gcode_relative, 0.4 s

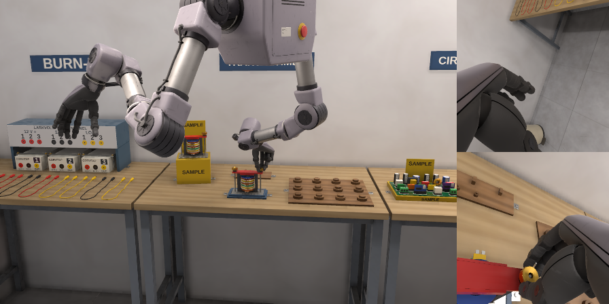R 298 -420 117, 0 0 -100, 5 -100 0, 15, tips 15 31 124, 22 62 125, 5 60 125, -12 43 55, -28 40 51. L 360 395 414, -16 28 -95, -99 -2 16, 96, tips 15 12 123, 26 -105 124, 5 -106 125, -16 -106 122, -40 -102 103. Base. Camera -731 1126 686, 59 -76 -26, -79 -61 -2

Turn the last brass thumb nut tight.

T1 G91 G1 X0.1 Y0.0 Z0.1 A0.1 B0.0 C-16.6 S0.1
